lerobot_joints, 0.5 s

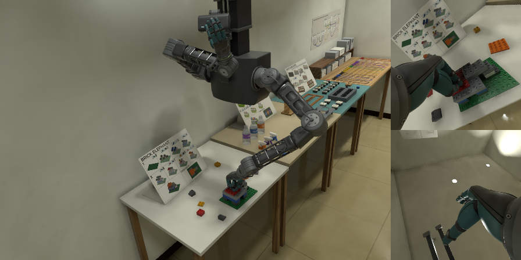R joints 126 -7 -97 93 -25 -96 -31, 396 159 1702, 11 -41 91, 63 73 25, 96, tips 15 -12 123, 21 106 124, 4 106 125, -13 107 122. L joints 41 63 -87 107 93 -34 -65, 332 202 851, 0 0 -100, 0 100 0, 0, tips 13 -43 121, 25 -48 125, 4 -51 126, -10 -42 60. Torso joints 501. Base. Camera 1350 999 1862, -62 -64 -44, -68 73 -11
{"right_j1.pos": 126.5, "right_j2.pos": -7.2, "right_j3.pos": -97.2, "right_j4.pos": 93.5, "right_j5.pos": -25.0, "right_j6.pos": -96.2, "right_j7.pos": -31.3, "right_grip.pos": 100, "right_thumb_x.pos": 15.0, "right_thumb_y.pos": -12.0, "right_thumb_z.pos": 123.1, "right_index_x.pos": 21.1, "right_index_y.pos": 105.6, "right_index_z.pos": 124.2, "right_middle_x.pos": 4.0, "right_middle_y.pos": 106.3, "right_middle_z.pos": 125.3, "right_ring_x.pos": -12.5, "right_ring_y.pos": 106.7, "right_ring_z.pos": 121.6, "left_j1.pos": 40.9, "left_j2.pos": 63.3, "left_j3.pos": -87.3, "left_j4.pos": 106.6, "left_j5.pos": 93.2, "left_j6.pos": -34.3, "left_j7.pos": -65.3, "left_grip.pos": 0, "left_thumb_x.pos": 13.2, "left_thumb_y.pos": -42.9, "left_thumb_z.pos": 121.2, "left_index_x.pos": 25.1, "left_index_y.pos": -47.7, "left_index_z.pos": 124.8, "left_middle_x.pos": 4.3, "left_middle_y.pos": -51.1, "left_middle_z.pos": 125.9, "left_ring_x.pos": -10.0, "left_ring_y.pos": -41.9, "left_ring_z.pos": 60.2, "t1.pos": 500.9, "forward.pos": 0.0, "left.pos": 0.0, "turn_left.pos": 0.0}

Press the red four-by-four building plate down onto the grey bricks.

{"right_j1.pos": 126.5, "right_j2.pos": -7.0, "right_j3.pos": -97.2, "right_j4.pos": 93.6, "right_j5.pos": -25.0, "right_j6.pos": -96.1, "right_j7.pos": -31.3, "right_grip.pos": 100, "right_thumb_x.pos": 14.9, "right_thumb_y.pos": -12.0, "right_thumb_z.pos": 123.1, "right_index_x.pos": 21.1, "right_index_y.pos": 105.6, "right_index_z.pos": 124.3, "right_middle_x.pos": 3.9, "right_middle_y.pos": 106.3, "right_middle_z.pos": 125.3, "right_ring_x.pos": -12.6, "right_ring_y.pos": 106.7, "right_ring_z.pos": 121.6, "left_j1.pos": 39.4, "left_j2.pos": 61.4, "left_j3.pos": -87.4, "left_j4.pos": 103.6, "left_j5.pos": 93.8, "left_j6.pos": -33.3, "left_j7.pos": -67.3, "left_grip.pos": 0, "left_thumb_x.pos": 13.5, "left_thumb_y.pos": -46.7, "left_thumb_z.pos": 120.4, "left_index_x.pos": 24.3, "left_index_y.pos": -45.6, "left_index_z.pos": 124.5, "left_middle_x.pos": 4.7, "left_middle_y.pos": -47.2, "left_middle_z.pos": 124.4, "left_ring_x.pos": -10.0, "left_ring_y.pos": -41.4, "left_ring_z.pos": 60.8, "t1.pos": 500.4, "forward.pos": -0.1, "left.pos": 0.0, "turn_left.pos": 0.0}
